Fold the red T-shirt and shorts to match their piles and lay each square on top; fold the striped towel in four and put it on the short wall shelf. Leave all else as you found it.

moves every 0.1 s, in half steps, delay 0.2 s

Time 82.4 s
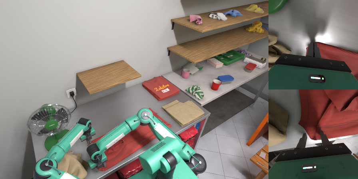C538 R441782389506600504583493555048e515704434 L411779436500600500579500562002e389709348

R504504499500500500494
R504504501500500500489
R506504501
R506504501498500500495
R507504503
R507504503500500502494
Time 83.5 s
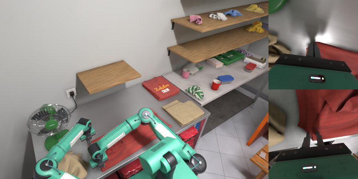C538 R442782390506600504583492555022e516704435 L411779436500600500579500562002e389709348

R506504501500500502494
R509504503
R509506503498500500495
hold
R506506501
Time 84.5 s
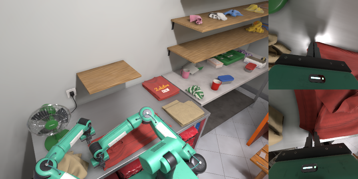C538 R444782391506600503583493555008e518704437 L411779436500600500578500562002e389709348

hold
R511484504499496504500e513488508 L509484505500502500500
R517462507497494507500 L515468508500504500500
R522448511495494509500 L522458511
R522446513495494507495 L524456512500504500500
R525448514497496505500 L527456514
R527452516 L527456514
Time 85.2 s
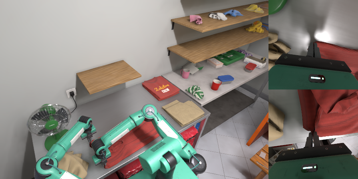C538 R448774393501600501581499559006e525699442 L414773438500600500580500560002e391706350

R529452516 L529454516
R531454517 L531452515e522474523
R533454517 L531452517500500502500
R533454517 L533452517
R531454517e534480509 L531454517
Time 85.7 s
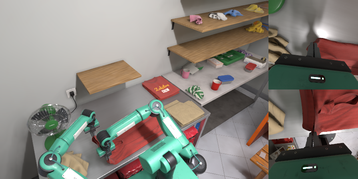C538 R454762397500600500580500560004e533694445 L420763442501600500580500560002e394701354

R531454517e534478509 L531454517
R531454517e534482511 L533454517
R533454519e534486511 L533454517
R533454519e536488510 L533454519
R533454519e536486508 L531454519
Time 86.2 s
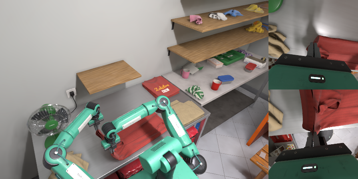C538 R462749403500600500580500560004e545687448 L429749448500600500580500560002e402694360

R533456519 L531456519
R533456519 L533456519
R533456519 L535454519
R534456521 L533456519500498500500
R534456521 L533458519
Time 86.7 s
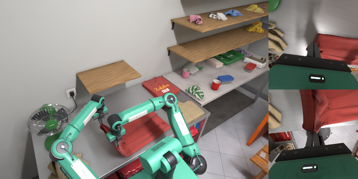C538 R471737408500600500580500560004e555684451 L437737453500600500580500560002e409689366

R533456519498498500500 L533458519
R533458519e537490506 L533456519500500502500
R533458519 L533456519498500502500
R536458521500500502500 L536458521
R536462522 L538462522e548486531
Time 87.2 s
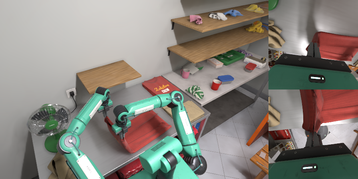C538 R479726414499600499580501560004e565681452 L446726459499600500580501560002e418685373

R538468524498500502500 L540468524498500502500
R541472526496500503500 L540474524499500504500
R543476527497500505500 L543478525497500507500
R545480527495500505500e555512515 L543480527497500507500
R545482527495500505500e557514513 L545482527497500505500
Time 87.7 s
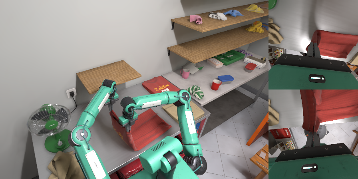C538 R490717421497600497580504560004e578682455 L456717465497600498580503560002e432682381

R545484527495500507500e555518513 L545484527497500505500
R543486527497500507500 L543488527497500505500
R543488529497500505500 L543490529497500507500
R543492529497500505500 L543492529
R543494525497500505500 L543492525499500504500
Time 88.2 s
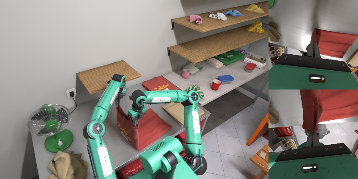C538 R502713429490599493579512560004e593686459 L468713474493600494579509560002e450684392

R527494514 L526494512
L508498501
hold
L493498495500500500500
hold
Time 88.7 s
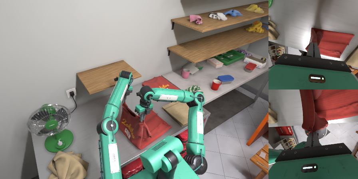C538 R509712434488599491579515560004e599689460 L475712479490599493579512560002e460686396

hold
hold
hold
L497498494
R495498495 L495498493
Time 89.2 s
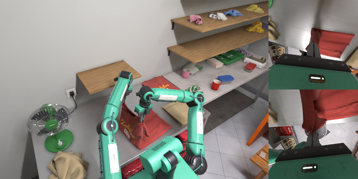C538 R509712434488599491579515560004e599689460 L475712479490599492579513560002e460687397

L497498492
hold
hold
L499500496
hold
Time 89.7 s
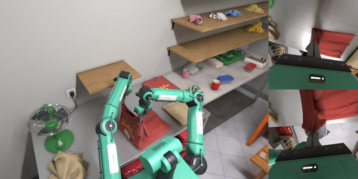C538 R508712433488599491579515560004e599689460 L474712478490599492579512560002e459686396

R497498496 L497498494
R497498494 L497498494
R495498493 L495498493 B500498500
R495498493e496496499 L494498491 B501497500
R495498493e496496499 L494498491 B501496499
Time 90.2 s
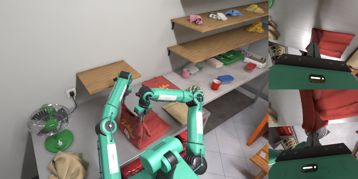C538 R508712433488599491579515560004e599689460 L474712478490599492579513560002e458686396

R492498491498498500500e492498499 L490498489 B501495499
R488498490 L488498488 B501494500
R488498488 L488498486 B502494500
R486498486 L486498486 B502493499
R485498484 L483498484 B502492499
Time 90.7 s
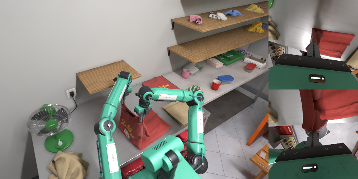C538 R508712433488599490579515560004e599688461 L474712478490599492579513560002e457685396

R485498484 L485498484 B501491499
R483498483 L483498483 B502490499
R481498481 L481498481 B502489499
R479498481 L476498480500498500500 B502489498
R479498481 L476498480e477492485 B502489498
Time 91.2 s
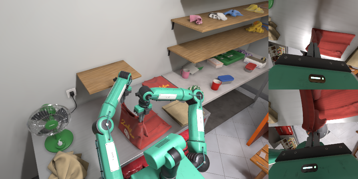C538 R508712433488599491579515560004e598686464 L474712478490599493579512560002e454683396

R478498479500498502500 L478496477e479492483 B503488499
R478498477 L476498476e475494484 B503487499
R478498477 L474500478 B503486498
R476498478 L474498476 B503485498
R474498478e472488490 L473498474 B503485499
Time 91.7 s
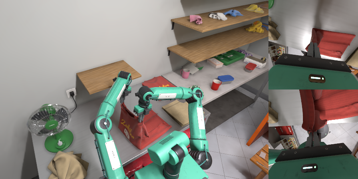C538 R507712433488599491579515560004e598685466 L473712477490599493579512560002e452681395

R474498476 L473498474500498500500 B503485499
R473498474 L471496474 B504484498
R473500474500498500500 L471496474 B504484498
R472500476 L471498474 B504484498
R471498474 L471498472 B503483498
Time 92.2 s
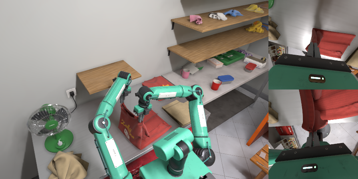C538 R507712433488599491579515560004e598681470 L473712477490599493579512560002e450679396

R471496472 L469498471 B503483498
R473498472 L471498472500498500500 B504483498
R471500472e467490487 L471498472 B504483498
R471498474500498500500 L470498475 B504483498
R473498474 L469498473e480498477 B504483498
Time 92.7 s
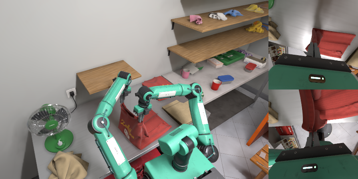C538 R507712433488599491579515560004e597679472 L473712477490599493579512560002e449679395

R471498472 L471496472 B503483498
R471498474 L471496472 B503483499
R473498474500498502500 L471498472 B504483498
R473500474 L471498474500498500500 B504483498
R474500476 L472500476 B503484498
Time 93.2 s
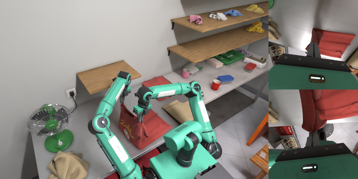C538 R507712432488599491579515560004e596678474 L473712477490599493579512560002e450678395

R476498476e469492483 L473498474 B503484499
R475496474 L473496472 B504484498
R476498476 L474496476 B504484498
R476500480500498500500 L476498480 B503485498
R476498480 L476498478498498502500 B503486499
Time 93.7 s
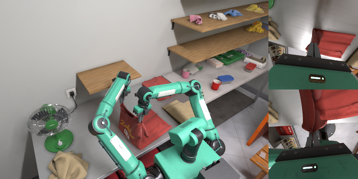C538 R507712432488599491579515560004e596676475 L472712476490599493579512560002e451679395

R478498477 L478496475e489500482 B503486499
R480498479 L478498477e489500482 B503486499
R483498481 L481498481500500500500e487504484 B503487498
R483496483 L481498483e488506486 B503488498
R483498483 L481498483 B502489499
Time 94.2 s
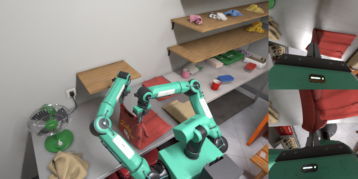C538 R506712432489599491579515560004e595675476 L472712476490599492579513560002e453680394

R483498483 L483496483 B502489499
R485498482500498502500 L485496482 B502490499
R490498485 L490498485 B502491499
R490498487 L490498487 B502492499
R490498487 L488496488500498500500 B502492499
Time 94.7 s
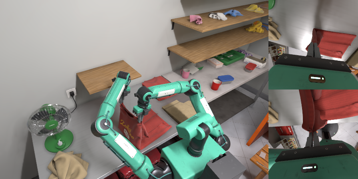C538 R506712432488599491578515560004e595675476 L472712476490599492579513560002e455681394

R490498489 L490498489 B501493499
R492498491e490496489 L494498491 B501494499
R494498491 L494498491 B501495500
R497498492 L495498493 B501496500
R497500494 L495498495 B501497500
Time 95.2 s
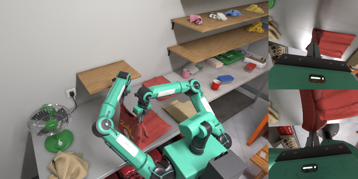C538 R506712432488599491579515560004e596674476 L472712476490599492579512560002e456682394

L499498496
R502498498 B500499500
L502496498
L504496497
hold
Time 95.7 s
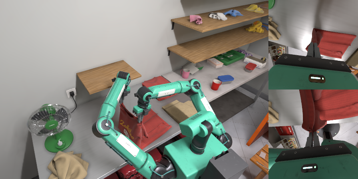C538 R506712432488599491579515560004e596675476 L472712476490599492579512560002e456682394

hold
hold
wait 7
R520500511498500502500 L520500511498500502500e519486515
R538502524497500505500 L538502524e535474527
R550504534497500505500 L550502534497500505500e538478536
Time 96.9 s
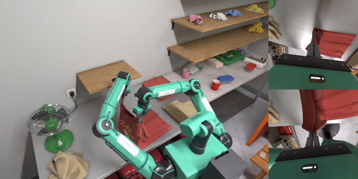C538 R506712432488599491579515560004e596675476 L472712476490599492579512560002e456682394

R546506533497500505500 L548504533497500505500e533488539
R541508528497500505500 L543508529499500504500
R541508526497500505500 L541510528499500504500
R543510527495498505500 L543510527497500505500
R546510531495498505500 L543512529497500505500
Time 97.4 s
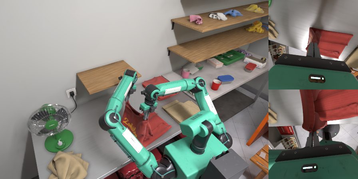C538 R517714440483598488578521559004e610677487 L483714485486599490578517560002e466677404

R543512529495500505500 L543514529497500505500
R541516528495500505500e552520530 L541514528497502505500
R539520526497500505500 L539518526497502505500
R536520524497500505500 L536522524497500505500e532502537
R534524521497500505500 L534524521499500504500
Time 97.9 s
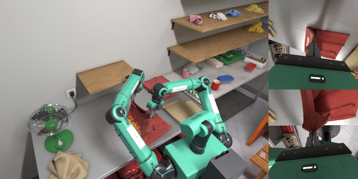C538 R527718448479596484576527559004e621682495 L493718492483598486578522559002e473677413

R531530519497500505500 L531528519499500504500
R527534518497500505500 L527534518499500504500
R527534518 L525534518498500502500
R527534518497500505500 L525534516498500502500
R527534516 L527534516496500503500
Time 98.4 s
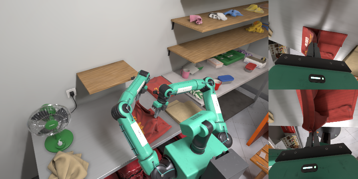C538 R536726455475595481575532558004e635690503 L502726499479596484576527559002e480679423

R527534518496500503500 L527534518497500505500
R525534518496500503500 L525534518
R525534518497500505500e539530514 L525536516498500502500
R525534516 L525534516498500502500
R527534516499498504500 L525534516499500504500e529516530
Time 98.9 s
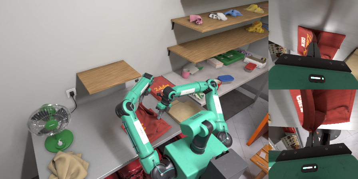C538 R543736460472593478574536557004e645698508 L509736505476595481576530558002e485684431

R525536516 L525534516e529514528
R525536518496500503500 L525536516498500502500
R525536516496500503500 L525536516498500502500
R523536517497500505500 L523538517498500502500
R523536517 L523534517498500502500
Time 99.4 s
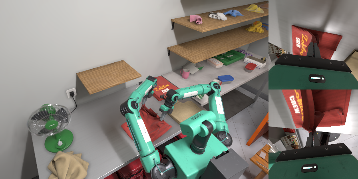C538 R550746466469592475573540556004e655707510 L516746510474594479575533558002e492688438

R523534517498500502500 L523534515498500502500
R523534515498500502500e535528502 L521534515499500504500
R518530513499500504500e533526501 L518532513
R516528510498500502500e527526502 L516528510
R516528510498500502500e524524500 L516526510500500502500
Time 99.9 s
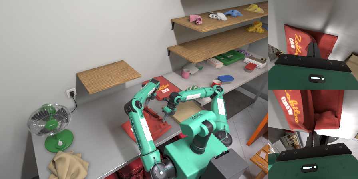C538 R556755470466590474571543556004e662714511 L521755514471593478574536557002e497693443

R514526510498500502500 L514526510498500502500
R516526512498500502500 L516526510
R516526510498500502500 L516528510498500502500
R514526510498500502500 L514526510
R513526508498500502500 L514524510498500502500
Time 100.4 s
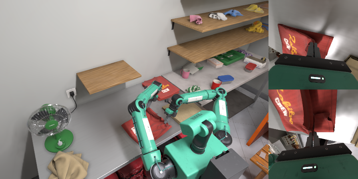C538 R560763474464589472570545555004e669720511 L526763518470592476573538557002e502698448

R511524506498500502500 L511524506
R511522506 L511522506
R511522506 L509520505
R511522506498500500500 L509522505500500502500
R509520505498500502500 L509522505
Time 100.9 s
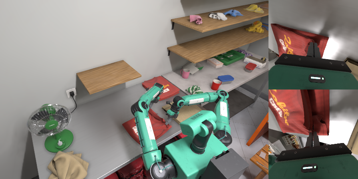C538 R564771477462588471569548554004e676727510 L530771521469592475572540556002e507705452

R507520505498500502500 L509520505
R504512501 L504512501
L500502500500500500500
hold
L499498496
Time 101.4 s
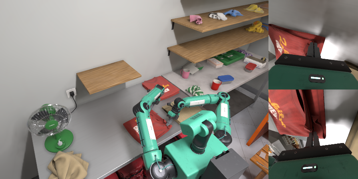C538 R566776479461587470569549553004e679730510 L532776523468591475572541556002e510708454

hold
hold
R500500498 L500498500
R500500500
hold
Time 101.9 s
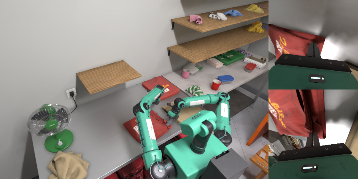C538 R566776479461587470569549553004e679730510 L532776523468591475572541556002e510708454

L500498498
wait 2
R506498501 L506500501
R511500506500500500510e513498494 L511502506500500500510
R513500508500500500504 L513502508500500500505
R511498506500500500507 L511500506500500500513
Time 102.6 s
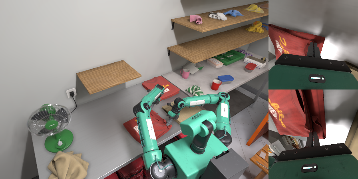C538 R566776479461587470569549553004e679730509 L532776523468591475572541556002e511709455

R509494505 L509498503
R507494505502500500506 L507496503500500500509
R509494507504500497500 L509496505502500500500
R516496510505500493500 L513496508504500497500
R520498513505500491500 L520498511503500495500
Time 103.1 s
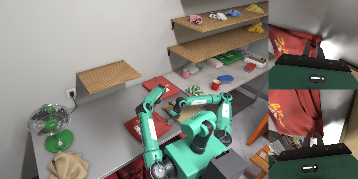C538 R570775482462587470569549554021e683730508 L536776526468591474572541556021e515711456

R520498513507500491507 L523498515505500493506
R518496513510500488500 L520496513507502491500
R516490512514500484505 L516488510508500489506
R509474507515500481500 L509470505510500488500
R504456501514500484504e474458504 L502452502512500488504
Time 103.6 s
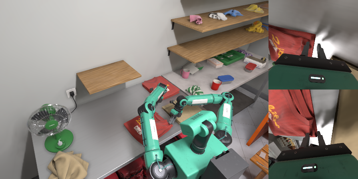C538 R575775485468592475572540556028e684728507 L541776530472593478574536557027e518713457

R502446498512500486500e472450501 L500442498512500486500
R500444498512500486504e468454501 L499444496510500486503
R490448491512500484500e454456505 L490446487510500486500
R481452481512500484500e442452505 L474450476510500486500
R468462467510500486500e434452505 L454460457508500489500
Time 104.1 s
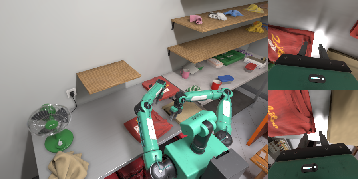C538 R576763486483598488577521560041e675714508 L542763531484598488577520560040e509703452

R459472458509498490500 L440470443507500491500
R454480455507498493500 L437478437505500491500
R454484455505500493500 L437484437505500493503
R456486453503500495500 L435486440503500495500
R456486453503500495500e430468493 L435484440503500495500
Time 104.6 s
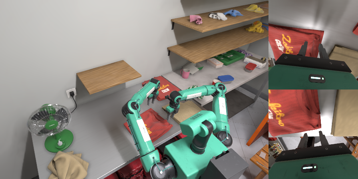C538 R566755477494600495578508562041e656703509 L528755518494600495579508561042e484694438

R454486453503500495500e427466490 L435486438503500493500e429490437
R454488453503500495503e427472488 L435486436503500493500
R454490453503500495500e429476485 L435488438503500495500
R458490456504500497500 L440490443502500498500
R475492472 L464494463500500498500
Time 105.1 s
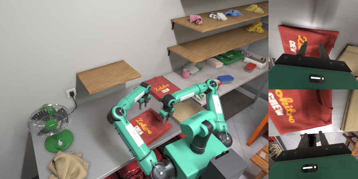C538 R554752465499600499579502562044e636694505 L511752502499600499579501561043e465691419

R492496491500500500500 L490496485
L504498499
hold
hold
hold
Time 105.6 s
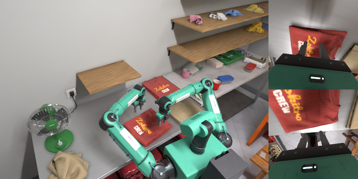C538 R549751461500600500579500561044e631693504 L505751496500600500579500561043e460692414

hold
hold
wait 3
R504498499 L504498499
hold
hold
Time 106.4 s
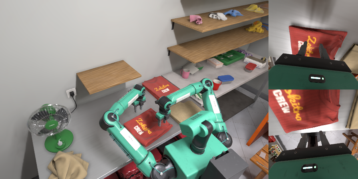C538 R550751461500600500579500562044e632693504 L505751496500600500579500561043e460692414

hold
hold
R497500494500516500500 L495498497500498500500
R492500489502532500500 L491498493500498498500
R490498487502538500500 L490498491
R490498487500538500500 L490498491500498498500
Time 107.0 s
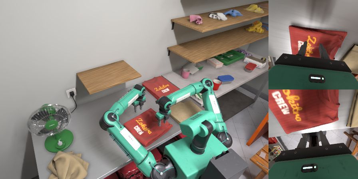C538 R549751460500600500583500555044e631692504 L504751495500600500579500562043e460692414

R492498489500540500500e492480487 L491498493499498496500
R492498489500540500500e492478485 L491498495
R490498487500538500500e490480485 L491498493500500498500
R490498489500538500500 L490498491498498498500
R490498489500538502500 L491500493
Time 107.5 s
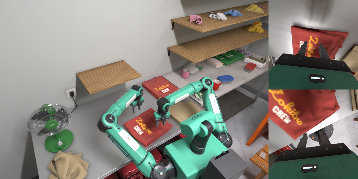C538 R546751457500600500598500521044e628687500 L501751494503600499578498563043e458693412

R490498487500538502500 L493500493500498498500
R490500489500538500500 L493498493
R488498490500538500500 L490496491499500496503
R488498488500538500500e487478480 L490498491497498496500
R490498487502538500500 L491498493
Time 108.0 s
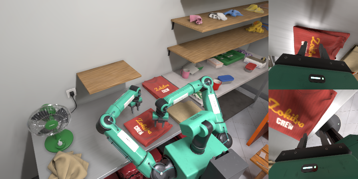C538 R543751454500600500598500482044e625681495 L498751492505600498577497564046e455695410

R490498489502538500500 L493498493500500498500
R490498489500538500500 L493498493500500498500
R488498490500538500500 L493500493
R488500490500538502503 L492498491500500498500
R488500488500538502500 L492498491499500496500
